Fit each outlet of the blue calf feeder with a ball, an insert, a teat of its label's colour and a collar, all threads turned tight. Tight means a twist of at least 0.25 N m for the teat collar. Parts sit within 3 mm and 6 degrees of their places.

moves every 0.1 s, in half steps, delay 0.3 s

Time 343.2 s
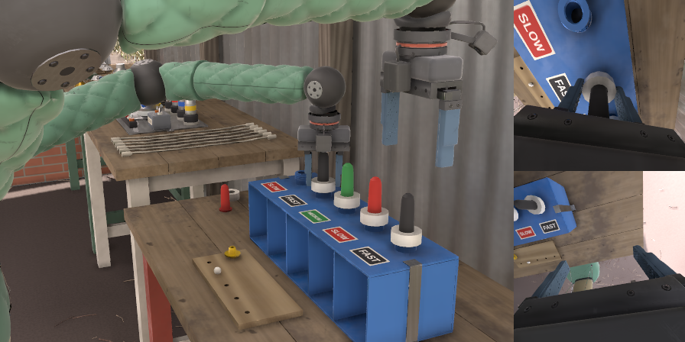C517 R553559446500600500536500407110e459505359 L537612575500600500594500467052e430562642

L493500501500612500500e513524494
L493502501498616501500e509518495
L493502501498614501500
L494502502498616501500
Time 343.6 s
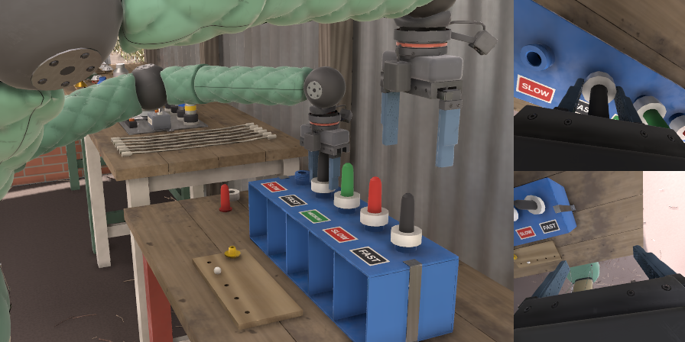C517 R553559446500600500536500407110e459505359 L537612575500600501540500409052e430565643

L494504502500616503500e512522493
L494504502501614502500
L494504502501612502500
L494506505501612502500e509520495
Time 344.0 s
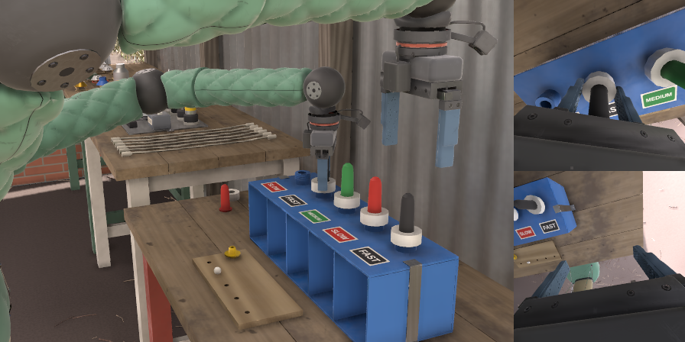C517 R553559446500600500536500407110e459505359 L537612574501600500460500408052e430568643

L494506505501598502500
L494506505501586502500
L495506504501578502500
L495506504501576502500e509510492
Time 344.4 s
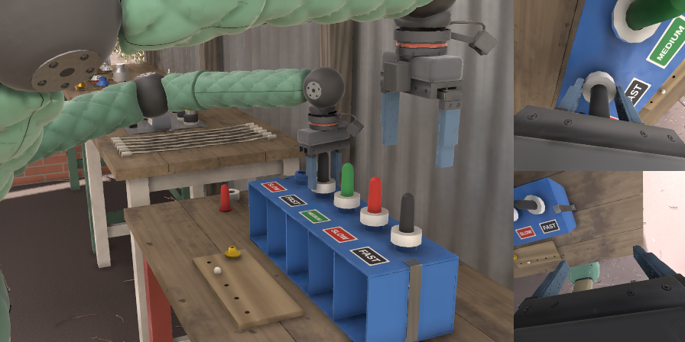C517 R553559446500600500536500407110e459505359 L537612574501600500408500461052e431570643

L495506504501574502500
L495504504501570502500
L495500504501556502500
L495496504500542500500
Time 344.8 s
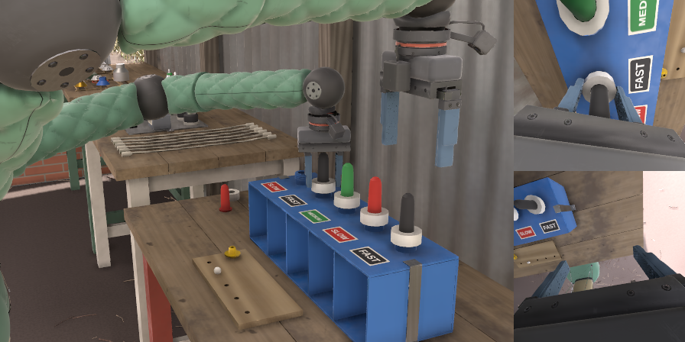C517 R553559446500600500536500407110e459505359 L537612574500600500401500514052e431571643

L495496504500534500500
L494496502500526500500
L496496501502518499500
hold
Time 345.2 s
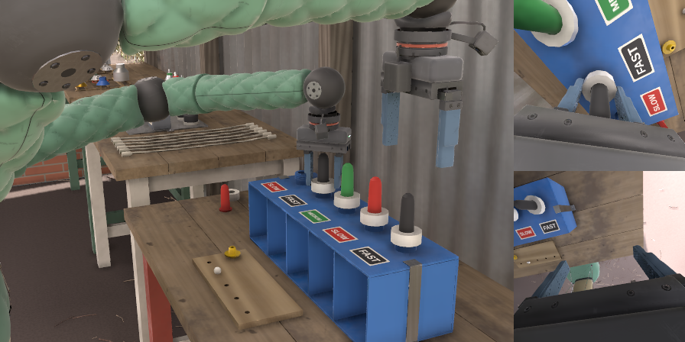C517 R553559446500600500536500407110e459505359 L537612575500600499410500543053e431573643

L494496499500508500500
hold
hold
L496496501500500500500
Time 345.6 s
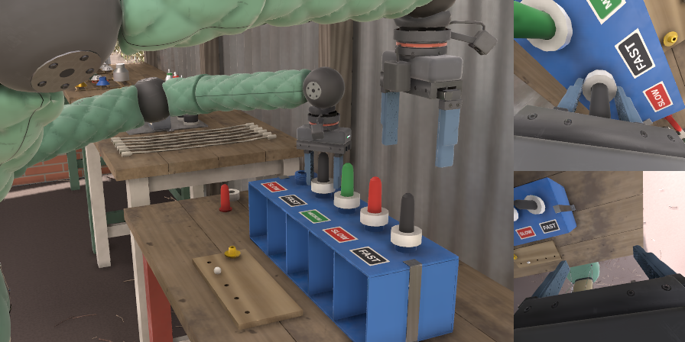C517 R553559446500600500536500407110e459505359 L537612575501600500412500548053e431573643

hold
hold
hold
L497496500500500500513
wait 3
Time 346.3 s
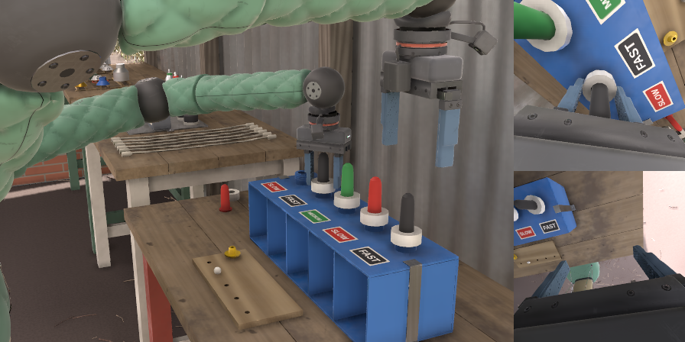C517 R553559446500600500536500407110e459505359 L537612575501600500412500548058e431573643

hold
hold
L497498503
hold
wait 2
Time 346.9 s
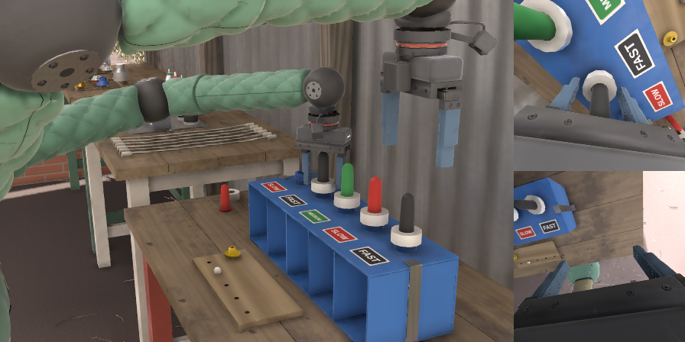C517 R553559446500600500536500407110e459505359 L537612575500600500412500548066e431573643

hold
L497498500500502500500
L499498498500504500500
hold
L497496500500502500500
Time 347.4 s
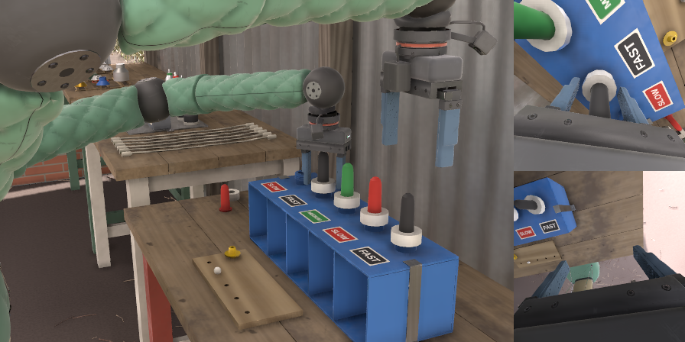C517 R553559446500600500536500407110e459505359 L537612575500600500413500549066e431573643

hold
hold
L497488503
L496476501
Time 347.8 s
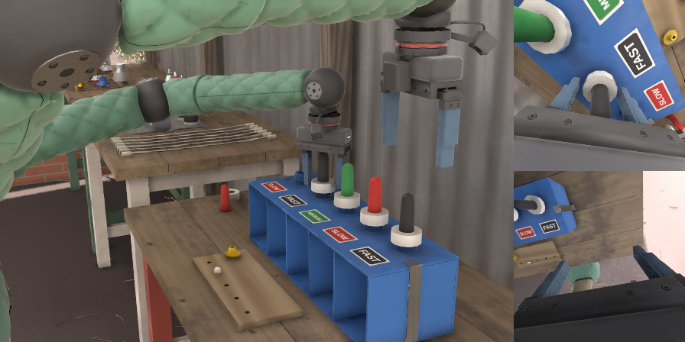C517 R553559446500600500536500407110e459505359 L537612574500600500413500550066e432573643

L496456501
L496438501
L497422503e512470483
L496416501498498501500e510462481
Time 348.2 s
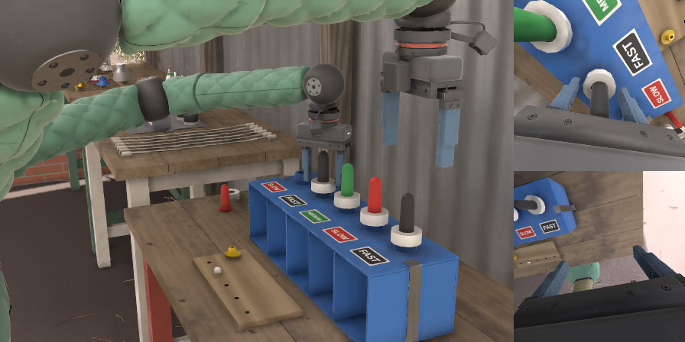C517 R553559446500600500536500407110e459505359 L537610574500600500414500550066e432572643

L492422499498488501500
L487434497500478500466
L472454491500470500500
L457470486500464500500
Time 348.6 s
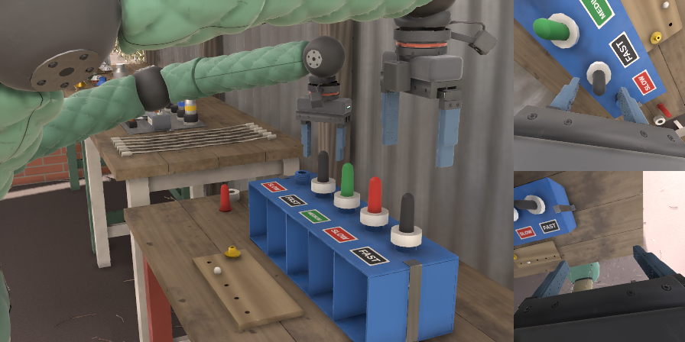C517 R553559446500600500536500407110e459505359 L537594575500600500413500549066e432565641

L440486480500462500500e483494514
L427500474500464500500e477494519
L422508471500462500500
L422512471500462500500
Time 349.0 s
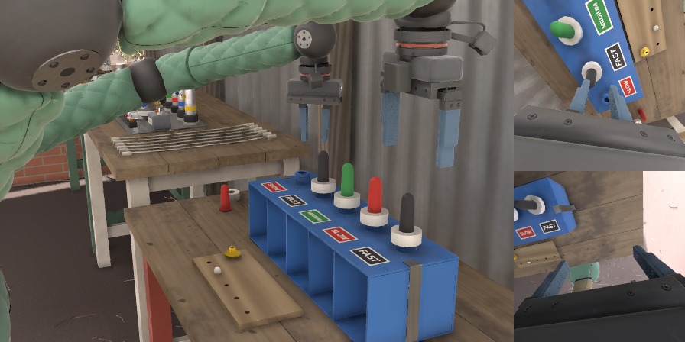C517 R553559446500600500536500407110e459505359 L529586571500600500403500524032e428560643

L429528473500462500500
L437542477498464501500
L440556477498464501500e485520517
L440560480498462501500
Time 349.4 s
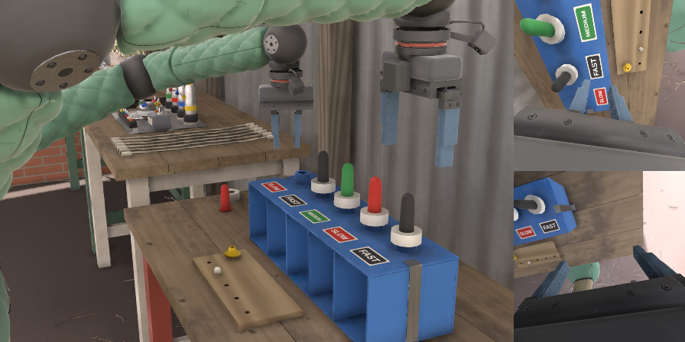C517 R553559446500600500536500407110e459505359 L513589565501600501400501496032e421559648

L438560478500462500500
L437562477500462500500
L440562477498462501500
L440562480498462501500
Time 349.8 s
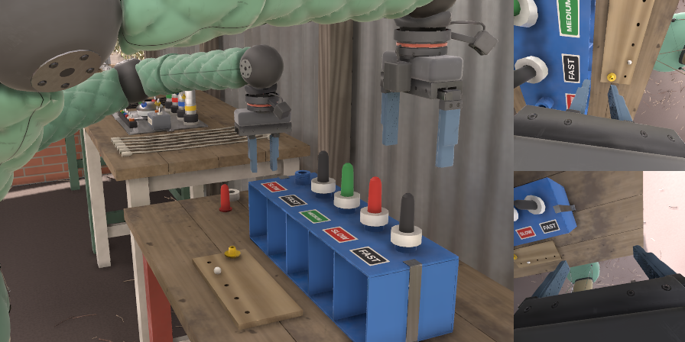C517 R553559446500600500536500407110e459505359 L501602560500600500405500469032e417563653

L446560482500464500500e492524512
L452564482500462500500e497520505
L460570486498462501500
L466580489498462501500
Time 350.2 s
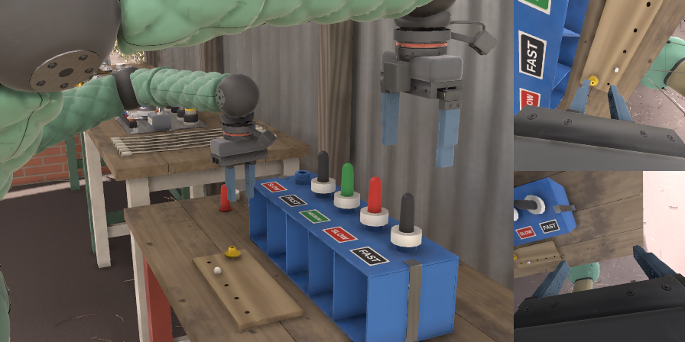C517 R553559446500600500536500407110e460505359 L489616555500600500417501444032e414568656

L471578490500462500500
L472574491500462500500
L477560493500462500500e504532502
L481546495499462498500e501522502
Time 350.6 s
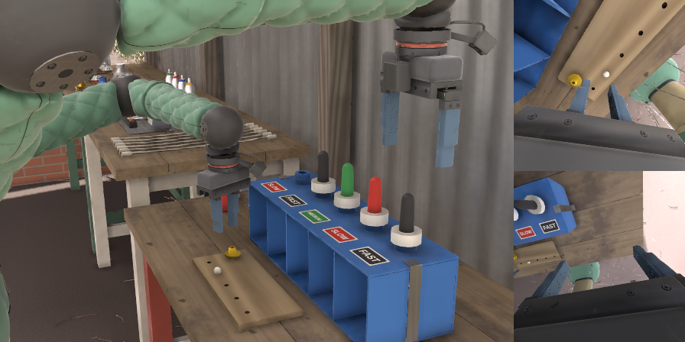C517 R553559446500600500536500407110e460505359 L482632552500600500436500423032e413574658

L486528496499464498500
L492518496500466500500
L497506500500478500500
hold
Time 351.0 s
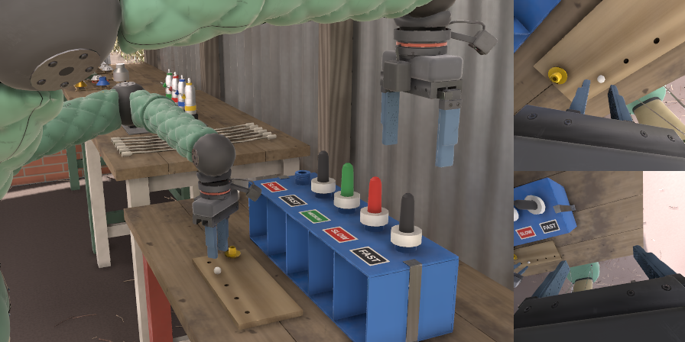C517 R553559446500600500536500407110e460505359 L478643551500600500459500409032e413579659

hold
hold
L497508500
L497520500
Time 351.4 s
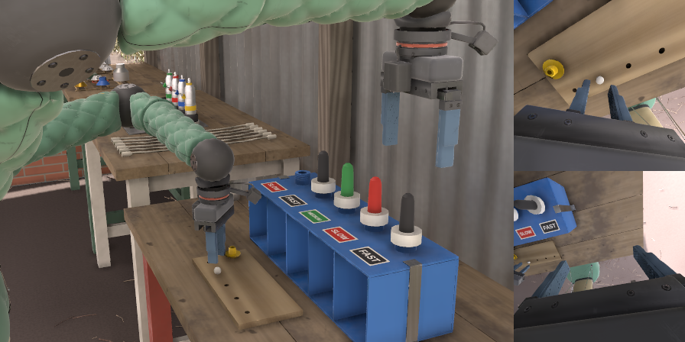C517 R553559446500600500536500407110e460505359 L478644551500600500469500405032e413579659

L497530500
L498532501
L498524501
L497512500
L497504500
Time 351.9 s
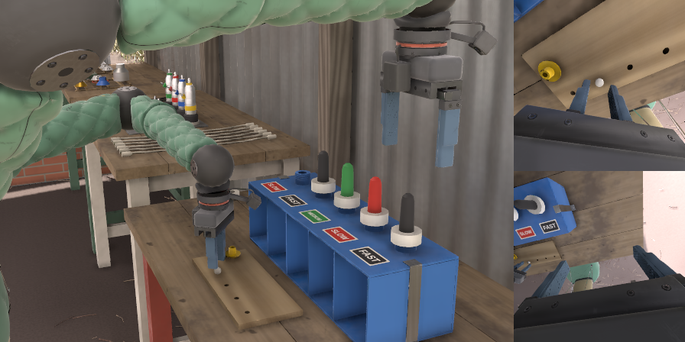C517 R553559446500600500536500407110e460505359 L478649551500600500468500405032e413583658

hold
hold
L498498501500500500476
hold
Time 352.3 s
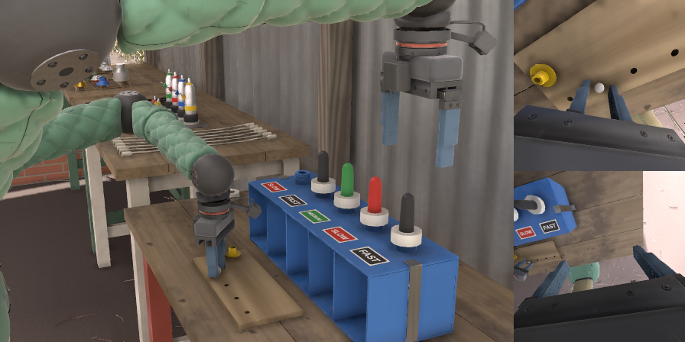C517 R553559446500600500536500407110e460505359 L478652551500600500468500405032e413584658

hold
hold
hold
hold
hold
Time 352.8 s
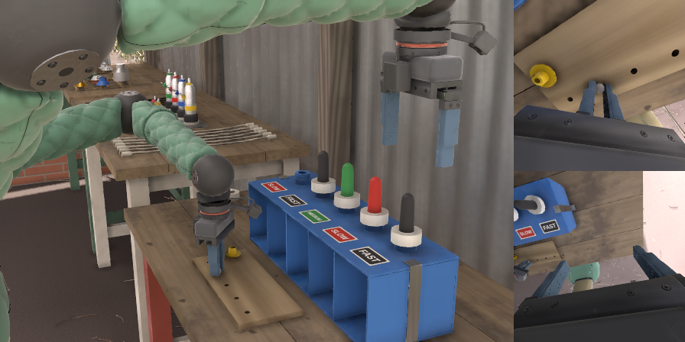C517 R553559446500600500536500407110e460505359 L478652551500600500468500405014e414584658

hold
L498486501500498500500
L500470503500494500500e500482500
L508450509500488500500
L516432520500484500500
L528418531500482500500
L535412536500482500500
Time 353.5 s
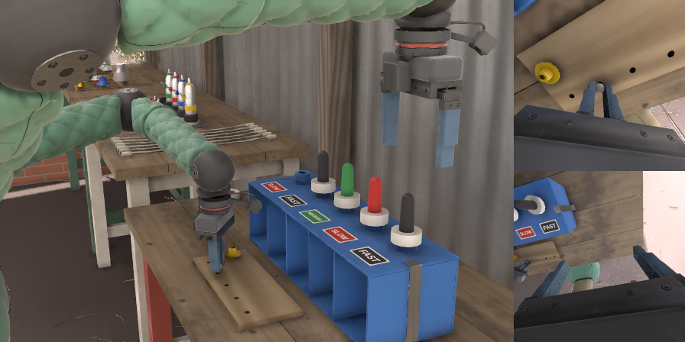C517 R553559446500600500536500407110e459506359 L479647552500600500473500404014e413580658

L539406538500482500500e491460502
L538408541500482500500e493458498
L538412541502480499500
L538424541502482499500
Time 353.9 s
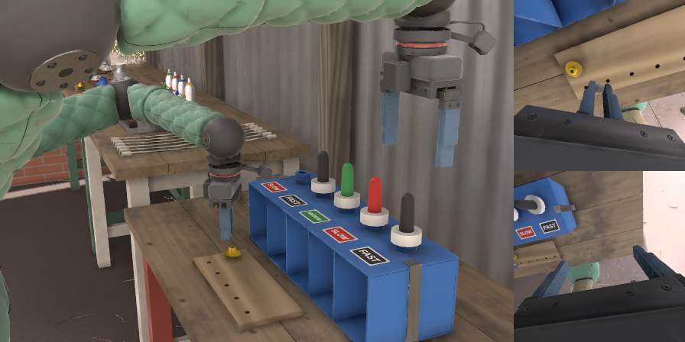C517 R553559446500600500536500407110e460505359 L486629558500600500485500401014e410573659

L550438552500482500500
L559456560500482500500
L567466569500482500500e509492492
L571468571502482499500e512490490
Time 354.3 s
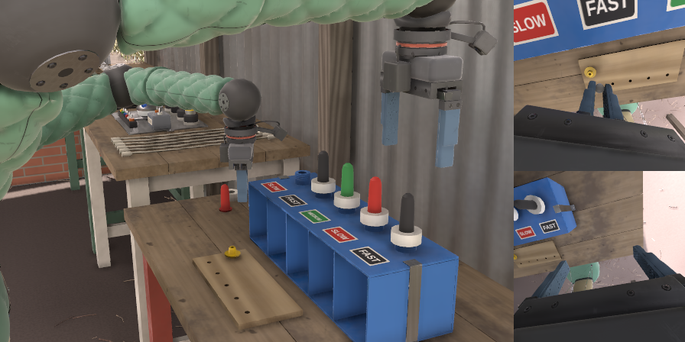C517 R553559446500600500536500407110e460505359 L495613568500600500499500400014e408566659

L571470571502482499500e518496488
L568470568502482499500e521496485
L566472568500482497500e523494484
L563474565500480497500
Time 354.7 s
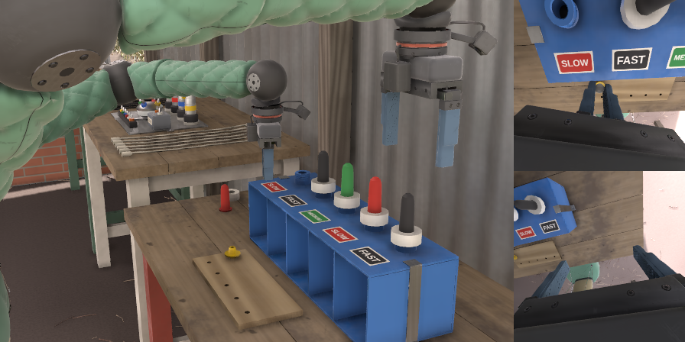C517 R553559446500600500536500407110e459505359 L510607583499600500512500401014e410563658

L551482554502482499500
L538492541502482499500
L523502525500482500500
L510510512500482500500
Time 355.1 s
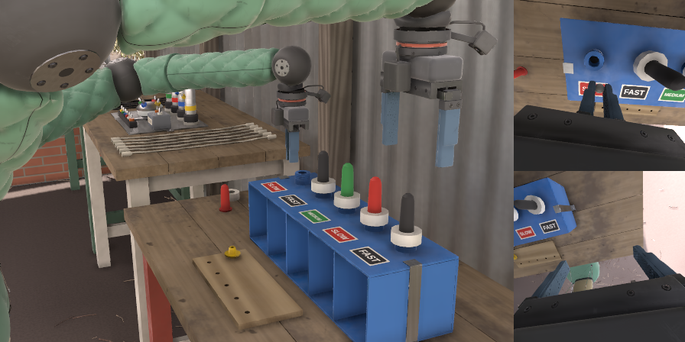C517 R553559446500600500536500407110e459505359 L524602596500600500526500403014e413562655

L501508504
hold
hold
hold
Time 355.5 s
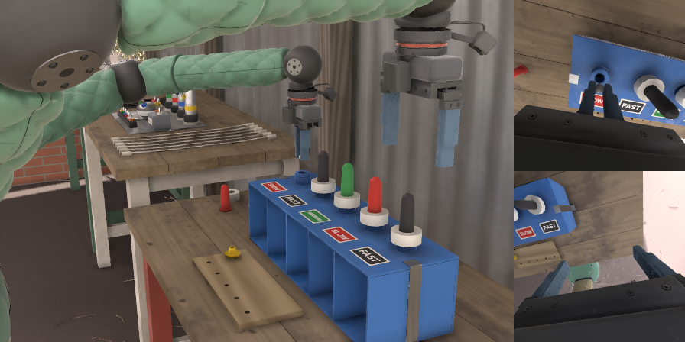C517 R553559446500600500536500407110e459505359 L527604599499600500537500407014e414563655

L498508501
L498520501
L497530500
L497528500e510516497
L496522501e506510498
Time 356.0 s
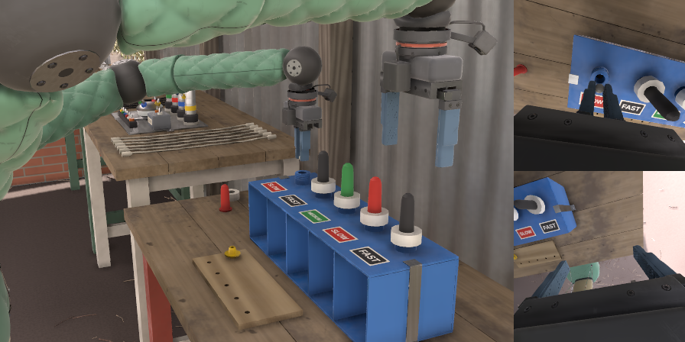C517 R553559446500600500536500407110e459505359 L527605599500600500536500407014e414564655

L496514501499500498516
hold
L498500501
hold
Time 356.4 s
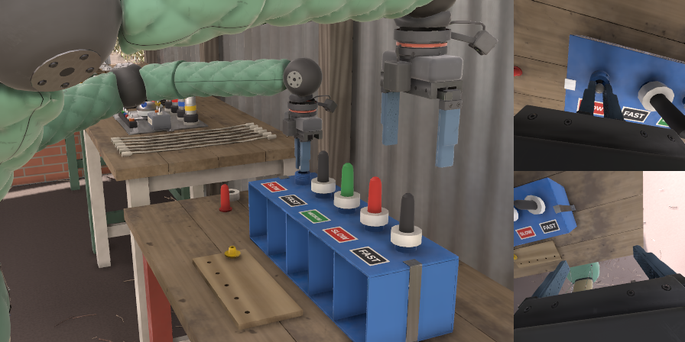C517 R553559446500600500536500407110e459505359 L527611599500600500536500407014e414565656

hold
hold
hold
L496482498500500500505
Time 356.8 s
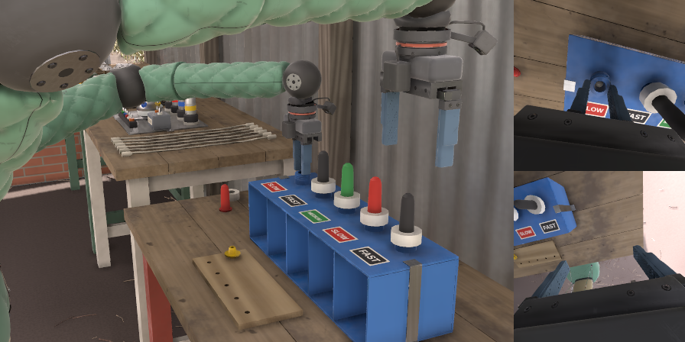C517 R553559446500600500536500407110e459505359 L527612599500600500536500407030e414566656

L492468496
L477460488
L458466477
L438486462e485498510
L422512452e479504515
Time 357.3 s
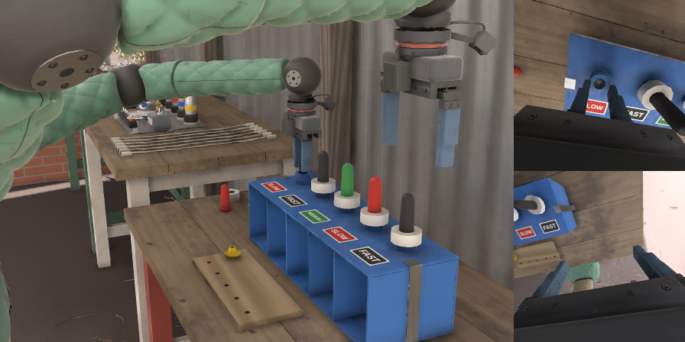C517 R553559446500600500536500407110e459505359 L526608598500600500536500407035e413564656

L413526447e475510517
L408530441e475512517
L408530441
L410532444
